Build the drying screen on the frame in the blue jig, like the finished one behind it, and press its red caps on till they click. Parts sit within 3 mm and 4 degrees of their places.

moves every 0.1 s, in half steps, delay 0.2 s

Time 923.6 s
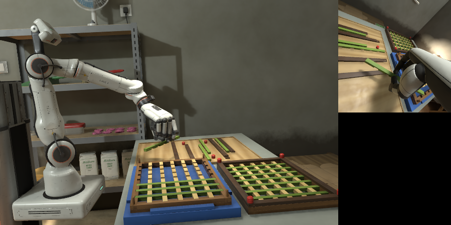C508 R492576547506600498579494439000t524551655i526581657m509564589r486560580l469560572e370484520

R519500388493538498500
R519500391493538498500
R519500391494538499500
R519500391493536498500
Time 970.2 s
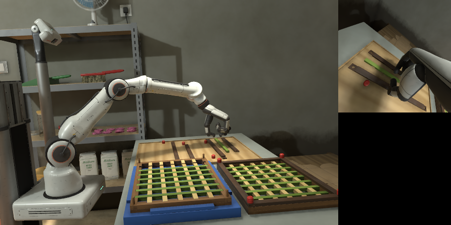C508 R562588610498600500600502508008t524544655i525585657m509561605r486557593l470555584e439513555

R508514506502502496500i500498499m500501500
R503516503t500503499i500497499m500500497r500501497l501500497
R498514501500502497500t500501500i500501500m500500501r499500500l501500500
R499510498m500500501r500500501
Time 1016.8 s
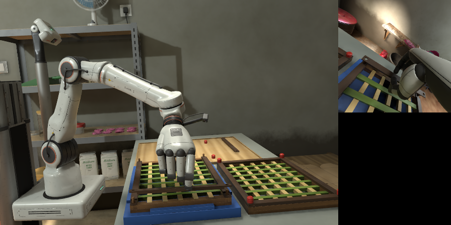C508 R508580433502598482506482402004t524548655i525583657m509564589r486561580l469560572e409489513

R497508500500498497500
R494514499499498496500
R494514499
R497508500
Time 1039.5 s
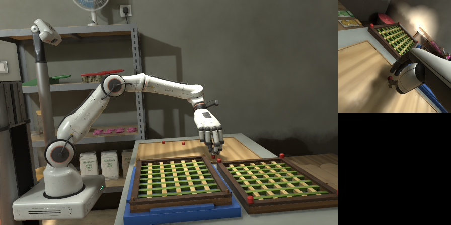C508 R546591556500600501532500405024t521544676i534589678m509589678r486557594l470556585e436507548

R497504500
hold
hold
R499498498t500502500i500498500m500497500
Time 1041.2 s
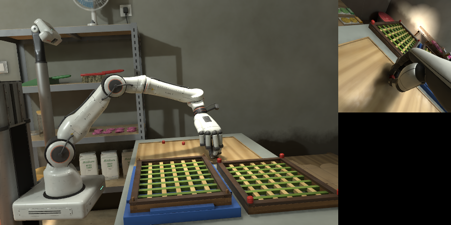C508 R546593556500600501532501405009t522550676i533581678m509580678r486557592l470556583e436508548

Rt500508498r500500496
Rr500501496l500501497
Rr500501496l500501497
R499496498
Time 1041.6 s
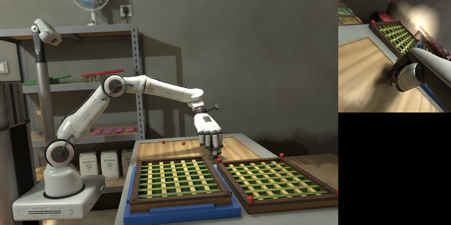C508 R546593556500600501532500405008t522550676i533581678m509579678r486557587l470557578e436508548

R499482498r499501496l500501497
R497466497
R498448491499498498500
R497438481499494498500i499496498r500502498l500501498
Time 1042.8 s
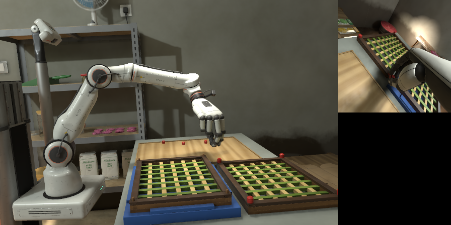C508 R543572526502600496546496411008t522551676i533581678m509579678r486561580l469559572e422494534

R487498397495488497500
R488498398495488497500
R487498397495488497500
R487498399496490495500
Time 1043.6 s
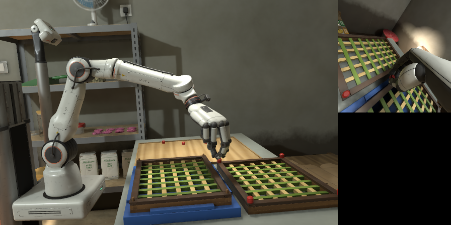C508 R540572481507599492561490422008t521551676i533581678m509579678r486561580l469559572e410489521

R488498398496490495500
R488500398496488495500
R488498401496488495500
R490498404496490495500
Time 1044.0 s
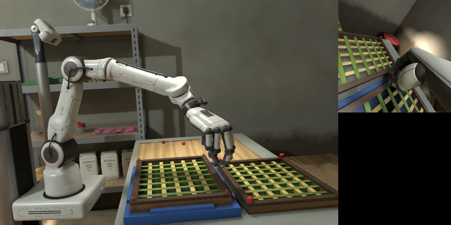C508 R538572461509599491567487427008t521551676i533581678m509579678r486561580l469559572e409489515

R490500412496492495500
R491502430496492495500
R493506448497494497500
R496508467
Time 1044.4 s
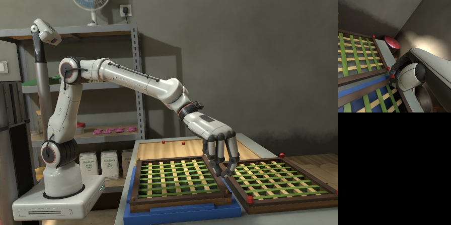C508 R536572439513599489573483433008t521551676i533581678m509579678r486561580l469559572e410490509

R497506484499500498500
hold
hold
hold
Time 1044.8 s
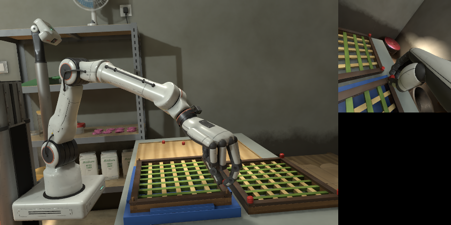C508 R536574434514598489573482434008t521551676i533581678m509579678r486561580l469559572e411491507

hold
hold
R498498504
hold
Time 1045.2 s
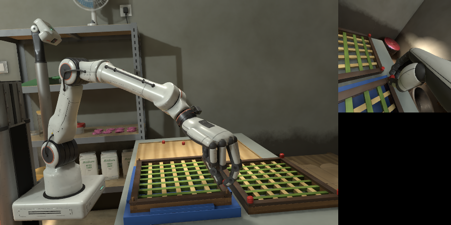C508 R536574434514598489573482434008t521551676i533581678m509579678r486561580l469559572e411491508

hold
hold
R497504500
R496512498
R496514498499498498500
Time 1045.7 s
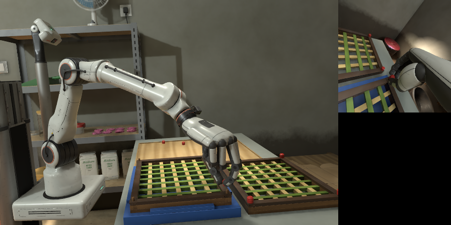C508 R536574435514598489573482434008t521551676i533581678m509579678r486561580l469559572e411491508

R497510500
R500504500500500500500
R502500499
R502498499
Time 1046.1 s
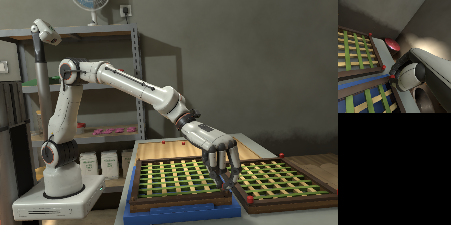C508 R535577434514598488574481435008t521551676i533581678m509579678r486561580l469559572e411491507

R500498497
R500500497501500502500
R499502498504500505500
R500502497509500511500
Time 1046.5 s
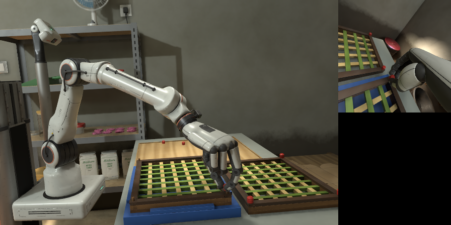C508 R536577434514598489574482435008t521551676i533580678m509579678r486561580l469559572e412491507

R502500496512500514500
R503498497508500509500
R500498500
hold
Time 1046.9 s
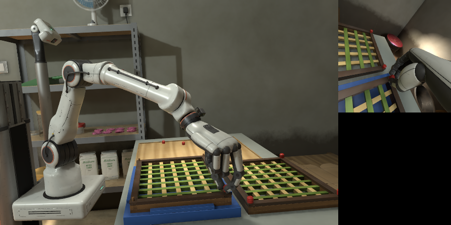C508 R536578433506600495575492434008t521551676i533581678m509579678r486561580l469559572e416494504

hold
R499500498505502503500t500509498i499496499m500496499
R500502497509502508500t500503499i500499499m500499499
Rt500499500i500501500m500501500
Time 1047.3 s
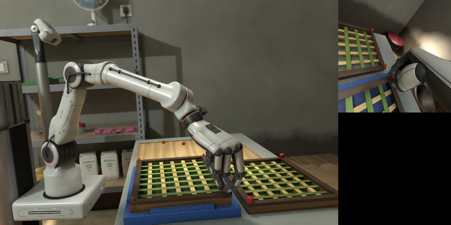C508 R536578433505600497574495433008t521551676i533581678m509579678r486561580l469559572e417494503

R500498500t500498500i500501500
R498494501500500500500t500498500i500502500m500502500
R498494501
R498488501
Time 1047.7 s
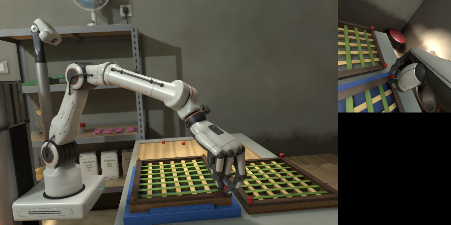C508 R536578433502600499574498433011t522548677i533582678m509580678r486561580l469559572e419496502

R500480503t500503500i500499501m500497500r500496514l501496512
R500480503t500505500i500497501m500495500
R497488503t500505500i500496500m500494500
Rt500505500i500494500m500494500
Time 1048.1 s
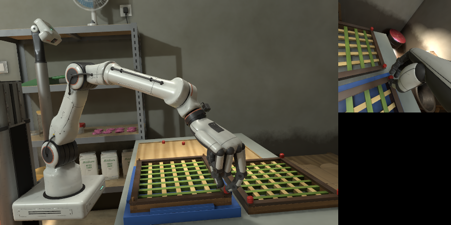C508 R537575434502600499574498433009t522550677i534582678m509579678r486557590l470555581e418495503

R498498501t500504500i500494500
R498504501t500504500i500495500
R498510501t500504500i500496499
R498520501t500504500
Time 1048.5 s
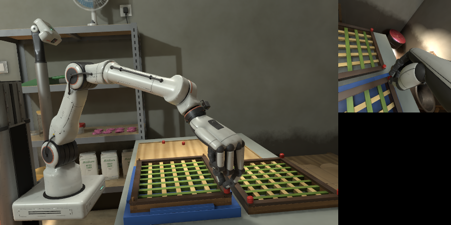C508 R536575434502600500574498433000t522555677i534576679m509573678r486557593l470555584e418495503

R498530501t500504498i499497499m500499499
R500540503t500506498m500498500r500500497l501501497
R500548503i499497500r500500496
R498548504r500500496l501501496
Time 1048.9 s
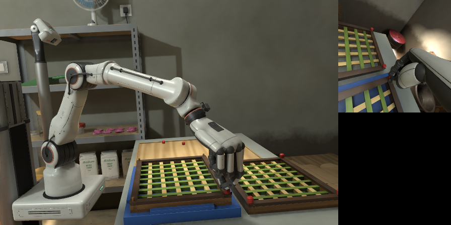C508 R536577433503600499575497433000t522556676i533573678m509571676r486557593l470556584e418495502

Ri500498499r500501496l500501497
hold
hold
R500526503
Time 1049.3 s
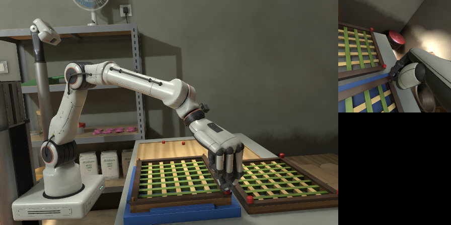C508 R536577433504600498574496433000t521556676i534573678m508570677r486558588l470557579e418495503

R500506503t500505498r499500499l500500499
R500496503t500501499i499501500m500502500r500500501l500499501
R500490503t500495500i500507501m500509500r500500503l501499503
R500488503t500491501i500511501m501516502r500501505l501499506
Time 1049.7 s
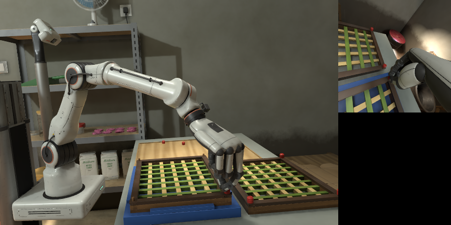C508 R536577433502600500574498433000t522557676i534574678m509571678r486558587l469557579e418496503

Rt500491501i501511501m500513501r500500503l501498504
R498500501i500506500m500507500r500500503l500500503
R498504501r500499502l500500501
R498510501t500499500
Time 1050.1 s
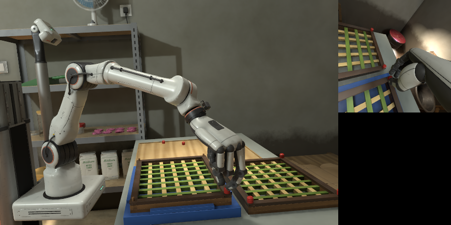C508 R536575434502600500574498433015t522549677i534585679m509585679r486558592l470555584e418495503

R498512501
R497512500
R497508500
R498504501
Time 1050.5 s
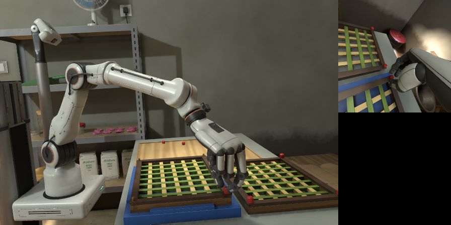C508 R537578434502600500575499433017t522547677i534586678m509586678r486558593l470556585e419496502

hold
hold
Rt500503500i500496500m500497500
Rt500505500i500494500m500495500
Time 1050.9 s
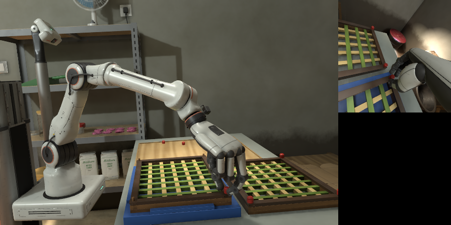C508 R536579434502600500574498433017t522547677i534586678m509586678r486558593l470556585e419496502

Rt500505500i500493500m500495500
Rt500502500i500493500m500495500
Rt500502499i499497499m500499499
Rt500507498i499496498m500498498r500500499l500500499
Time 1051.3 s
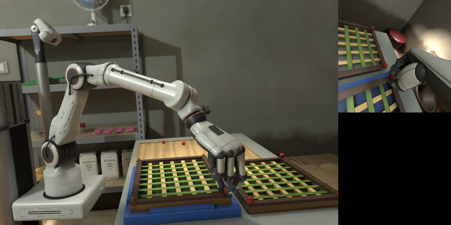C508 R537579434502600500574498433009t522550677i535580679m509581679r486558593l470556585e419496502

R497500500t501512496i498495497m500496497r500500496l501500496
Rt501514496i498493497m500494498
Rm500495498r500500496l501501496
R497494500r500500496l501501496
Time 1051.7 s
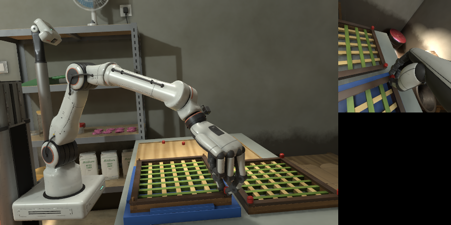C508 R536579434502600500574498433007t522552676i534580678m509581677r486557590l470556581e419496502

R497490500r500500496
Rr500501496l501501497
Rr500501496l500501497
hold
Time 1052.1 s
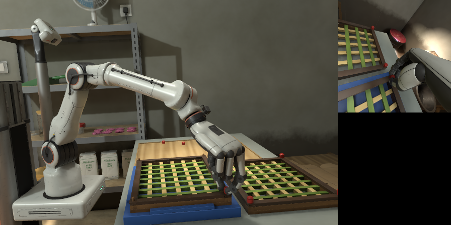C508 R536579434502600500574499433008t522552676i534581678m509581678r486558586l470557577e419496502

Rr499501496l500501497
Rt501509497i499494498m500496498r499501498
R500494500t500503499i500498499m500499499r500500501l501500500
R500496500t500499500i500501500m500501500l500499502
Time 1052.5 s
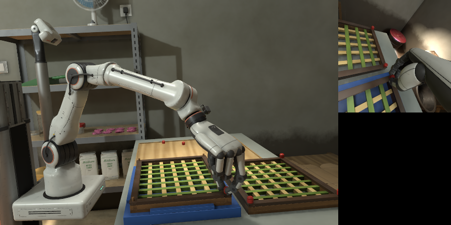C508 R536579434502600500574499433008t522552676i534581678m509581678r486559581l470558574e419496502

Rt500499500i500502500
R497494500t500499500i499502500m500502500l500500501
R497494500t500498500i500503500m500503500
R498494501t500495500i500507500m500506500r500500502l501500501
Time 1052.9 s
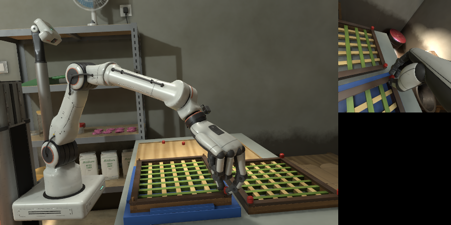C508 R536578433502600499574498433012t522549677i534583678m509583678r486558584l469557576e419495502

R498486510t500494500i500507500m500506500r500499503l500499502
R497476518t500496500i500505500
R495476541500498500500r499499503l500499502
R491484565500496500500r499500503l500500502
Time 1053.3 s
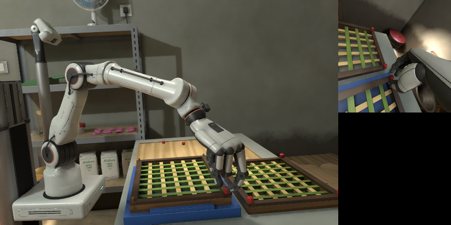C508 R536576435502600500574498433024t521544677i534590678m509589678r487557586l469557578e418495503

R488490588500496500500i500499500r500500503l500500502
R487494597501496502500r500500503l500500502
R486496605501496502500r500500503l501500502
R486496605501496502500r500500503l501500502
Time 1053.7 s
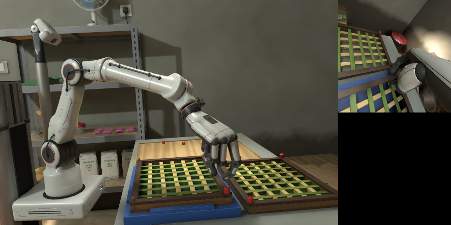C508 R534573456502600500576498436024t521544677i534589678m509589678r486557590l469556580e411490511

R487496607501496502500r500500503l501500502
R487498607501496502500l500500502
R488498604501494502500l500500502
R486498605r500500501l500499502
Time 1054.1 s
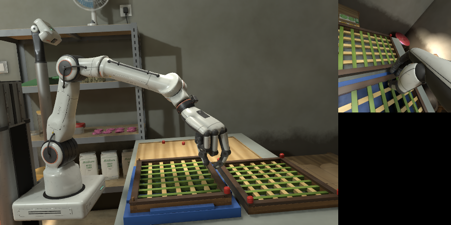C508 R531573479502600499578498438024t521544677i534589678m509589678r486557593l469556583e403487519

R487498607501496502500l501499501
R487500607501494502500
R487500607
R486500605503496500500
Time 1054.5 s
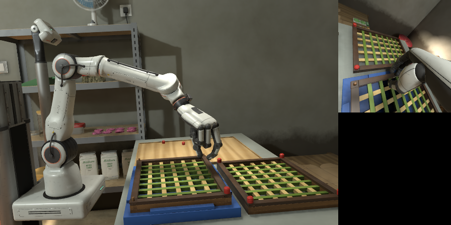C508 R528573502502600499580498441024t521544677i534589678m509589678r486557594l470555584e398485523

R487498607503494500500
R488498604
R488498604501496502500
R487498607501494502500
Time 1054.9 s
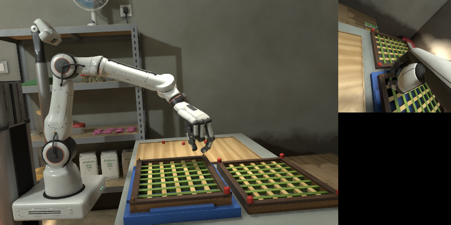C508 R526573523502600499582498442024t521544677i534589678m509589678r486557594l470555584e395484527

R487500607
R488500604503496500500
R488498604503494500500
R489498605
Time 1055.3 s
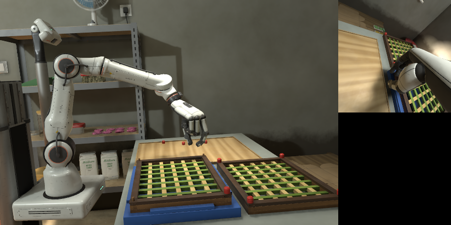C508 R523573549502600499584498445024t521544677i534589678m509589678r486557594l470555584e396485530

R489500605501496502500
R489500605501494502500
R488498604
R486498605503496500500
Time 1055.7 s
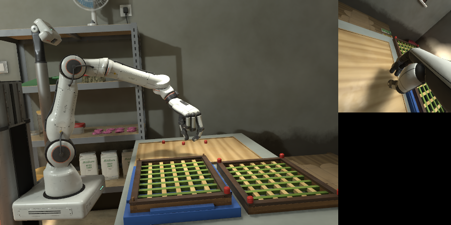C508 R521573570502600499585498448024t521544677i534589678m509589678r486557594l470555584e399486536

R488500604503494500500
R489502603
R488506604501496502500
R486510602501494502500
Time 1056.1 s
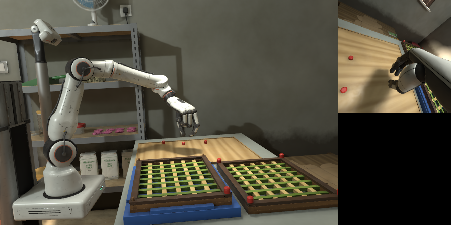C508 R518573597502600499587498451024t521544677i534589678m509589678r486557594l470555584e405489544

R488516598503494500500
R488524596503496500500
R490534576503496500500
R493542558
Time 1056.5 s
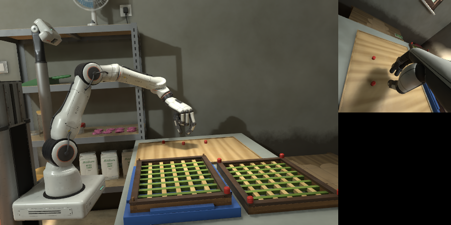C508 R515577616501600499588499453024t521544677i534589678m509589678r486557594l470555584e410495556

R497542531
R498536510503498500500
R497518500
hold
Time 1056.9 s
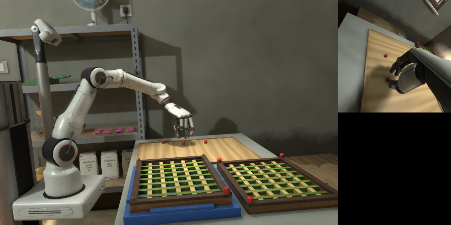C508 R514586625501600500589499455024t521544677i534589678m509589678r486557594l470555584e413498561

hold
hold
hold
hold
hold
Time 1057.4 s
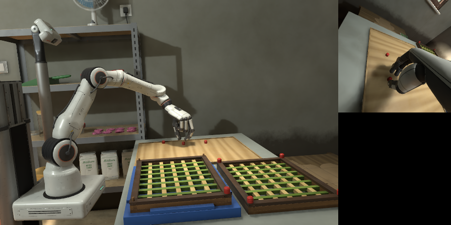C508 R514587625501600501589500455024t521544677i534589678m509589678r486557594l470555584e413498561

R499498496
hold
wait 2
R496514498
R495528497
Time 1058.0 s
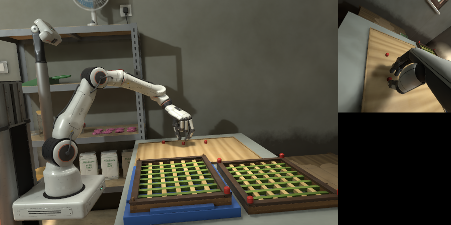C508 R514587624501600501589500455024t521544677i534589678m509589678r486557594l470555584e413498561

R495528497
R499516498
R499506498
hold
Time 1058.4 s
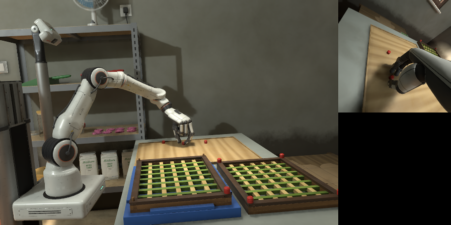C508 R514593624501600501589500455024t521544677i534589678m509589678r486557594l470555584e413499561

hold
Rt500503500i500496500m500498500
Rt500506500i500494500m500496500
Ri500494500
Rt500505500i500494500m500495501
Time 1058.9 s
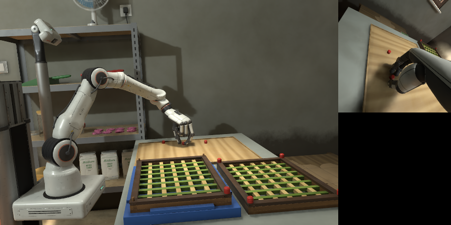C508 R514593624501600501589500455019t522546677i534586678m509588678r486557594l470555584e414499561

Rt500505500i500494500m500495501
Rt500505500i499493500m500495500
Rt500500499i499499499m500494499
Rt500504499i499496499m500497499
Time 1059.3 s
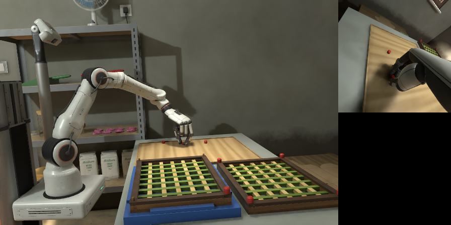C508 R514593624501600501589500455010t521550677i534580679m509582679r486557594l470555584e414499561

Rt501510497i499495498m500496498r500501498l500500498
Rt501515496i499493498m499496498r500500496l501500496
Rt501512497i499494498m499497498r500500496
Rm500496498r500500496l501501496
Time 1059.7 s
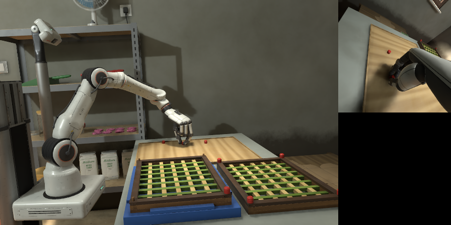C508 R514593624501600501589500455008t521551677i534579679m509581678r486557592l470555582e414499561

Rt502510497m500496498r500500496l501501496
Rr500500496
Rr500501496l500501497
R499496498r499501496l500501497
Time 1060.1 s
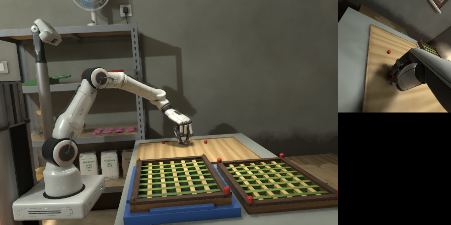C508 R514593624501600501589500455008t521551677i534579679m509581678r486557587l470556578e414499562

R499482498
R499464498500498500500r499501496l500501497
R499444490499492498500
R502434477499482498500
